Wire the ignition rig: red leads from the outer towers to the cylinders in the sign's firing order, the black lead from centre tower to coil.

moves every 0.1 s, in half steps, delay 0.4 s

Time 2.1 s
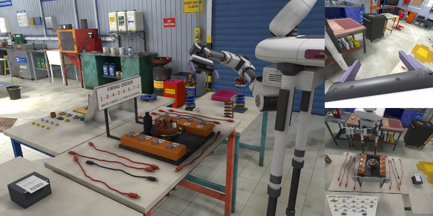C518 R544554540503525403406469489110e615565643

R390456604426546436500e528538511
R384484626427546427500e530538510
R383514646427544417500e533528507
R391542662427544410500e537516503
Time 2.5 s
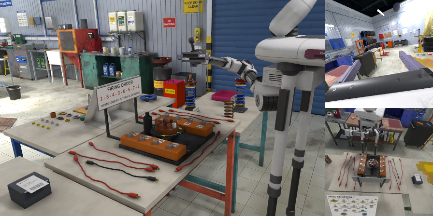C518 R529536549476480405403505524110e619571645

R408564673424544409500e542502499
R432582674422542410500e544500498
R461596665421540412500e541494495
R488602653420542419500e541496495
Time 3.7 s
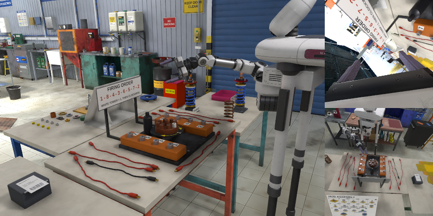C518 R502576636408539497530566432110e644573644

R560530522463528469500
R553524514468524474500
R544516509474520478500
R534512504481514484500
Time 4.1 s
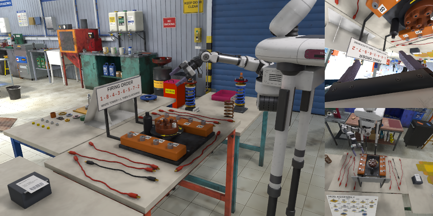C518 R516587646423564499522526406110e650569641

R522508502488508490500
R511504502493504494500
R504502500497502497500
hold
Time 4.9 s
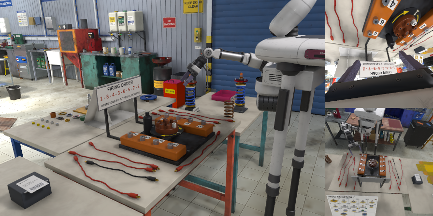C518 R528591648436577495508500400110e653565639

B522495500
B537492500
B548489500
B556488500
B559487500
B557487500
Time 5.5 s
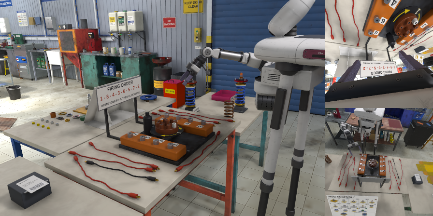C518 R525591652436577495508500400110e648565646

B551489500
B542491500
B529494500
B514497500
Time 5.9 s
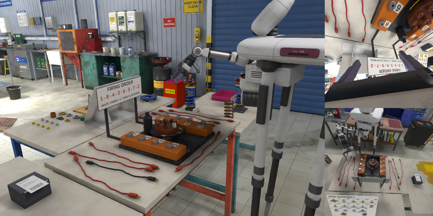C518 R511591673436577495508500400110e634565667

hold
hold
hold
hold
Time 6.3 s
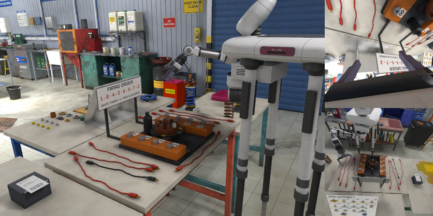C518 R501592687436577495508500400110e627565678

hold
hold
R500500500506494500460
R498504501513490501460
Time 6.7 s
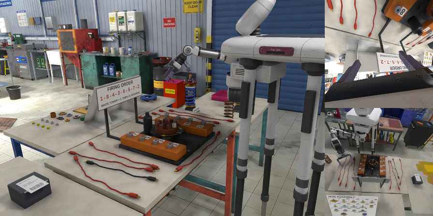C518 R502591686436577495508500400110e627565678

R494510500522482500460
R490514502527478498500
R484520504528476496500
R480526503530476495460e481498505
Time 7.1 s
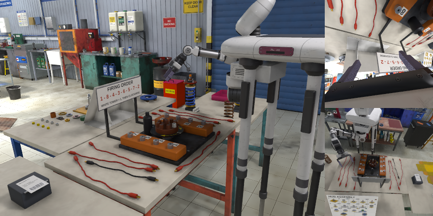C518 R502591687436577495511503401110e627566678

R478530504530474495460e481498505
R478530504530474495460e479500506
R477530507529476493460e475500507
R476532505529476493460e474498506
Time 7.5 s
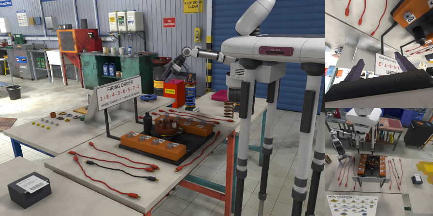C518 R499595687438578500527521406073e623567679

R476532505528474494471
R478530504528474494500
R479530506530476495500
R478530504530476495500
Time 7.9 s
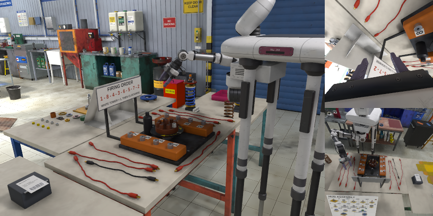C518 R494601688441580506545539420050e618566681

R478530504529474493500
R476528505528474494500e477496502
R477528507528476496500
R479528506530476495500
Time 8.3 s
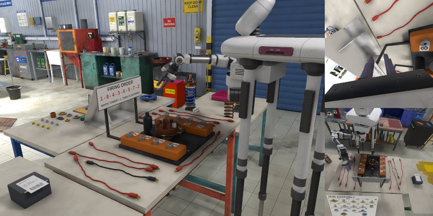C518 R489608689443581512560552440029e613568682

R478528504529474493500
R478528504529474493500
R476528505529476493500
R476530505529476493500
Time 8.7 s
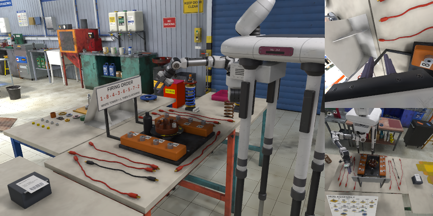C518 R484614690443580519572559464029e608567683

R476530505528474494500e477498500
R476530505528474494500
R476528505529476493500
R476530505529476493500
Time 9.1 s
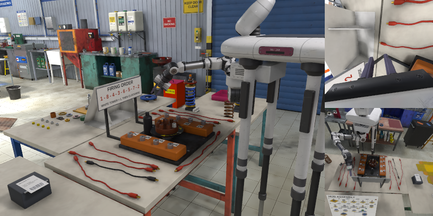C518 R480620691443579525580560492029e602568683

R474532506529476493500
R474532506529476493500
R474530504529474493500
R474528506529474493500
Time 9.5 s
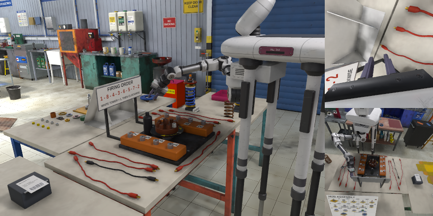C518 R474627692442576530582554519029e597568684

R476530505529476493500
R475532503529476493500
R476534505529476493500e471506498
R475534507529476493500
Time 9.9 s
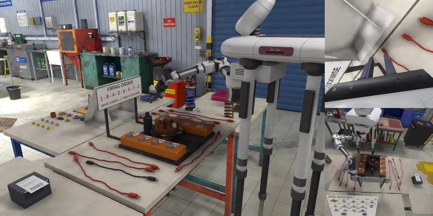C518 R470633693440572535579545542029e592570684

R475538507529476493500
R475544507529478491500
R478544509527482492500
R481538507521486492500
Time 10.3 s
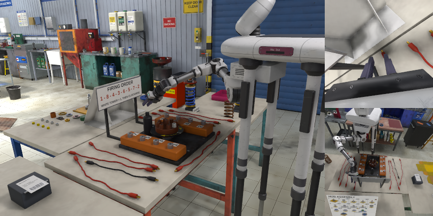C518 R464641695437567539570527567029e585572683

R488530507515490494500
R493522505511492496500
R497514503
R496506501504498499500
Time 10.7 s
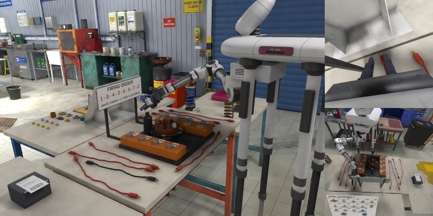C518 R459650696434563542559508580029e579577683

R498502501
hold
hold
hold
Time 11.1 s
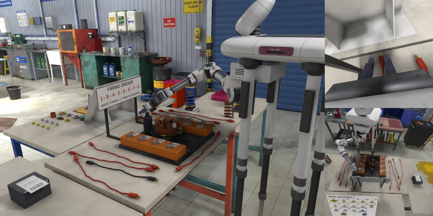C518 R457654697434562543555501583029e577579683

R500500500
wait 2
R499516503500502500500
R498532505500504500500
R494536507500504500500
R492532507
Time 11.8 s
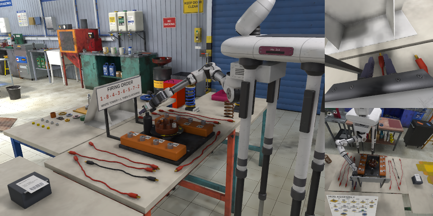C518 R457654697434561544555500583029e577579683

R494524507
R495518504
R497510503
R496508501
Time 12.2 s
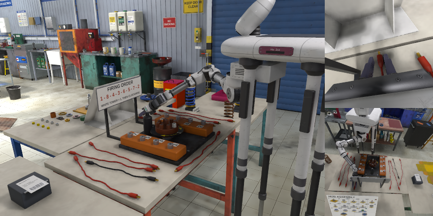C518 R456660698435561545557500582029e575584683

hold
hold
R500502500500500500472
hold
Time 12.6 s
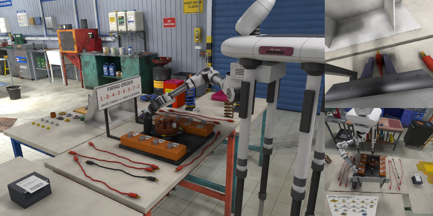C518 R455663699435561545557500582029e574587683

hold
hold
hold
hold
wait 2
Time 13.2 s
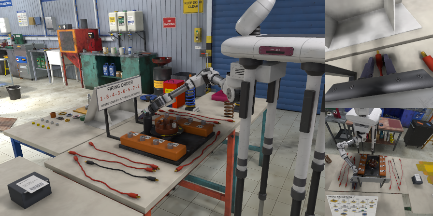C518 R455663699435561545557499582019e574587683

R500478500497500497500
R506454498495500493500
R528430496488498485500
R557424491481496477500e535394486
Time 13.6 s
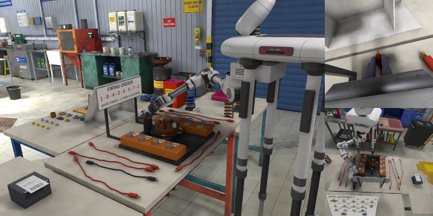C518 R455663699435561545557500582016e574587683

R579434482477496473500e562426495
R587452469474496471500e574478508
R575462450475494469500e552496508
R554464434478492466500e523502504
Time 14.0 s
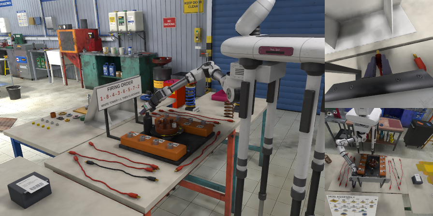C518 R461651699441571539556501583016e577570681

R531462419482492464500e486496497
R515462411484492463500e458490491
R506462405486492463500e440500489
R504466404487492462500e430502484
